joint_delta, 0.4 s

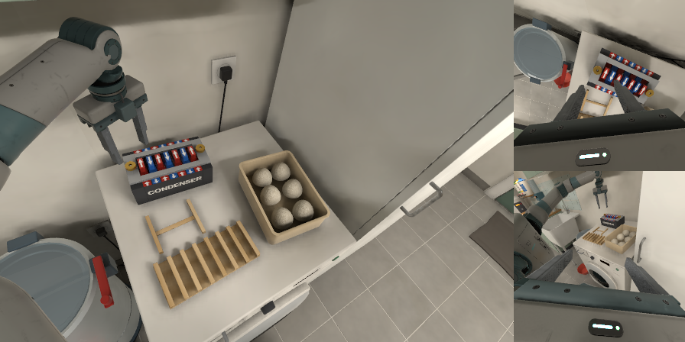R joints 15 65 36 129 -46 86 4, 362 -314 341, 23 87 -43, 85 -40 -34, 128. L joints 109 53 -103 72 100 -95 -105, 673 485 189, 0 0 -100, 83 -55 0, 71. Torso joints 661. Base. Camera 241 261 701, 59 -14 -79, -4 -99 14

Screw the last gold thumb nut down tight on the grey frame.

R500501499500500499500500 L520514502610515496596500 B500500500
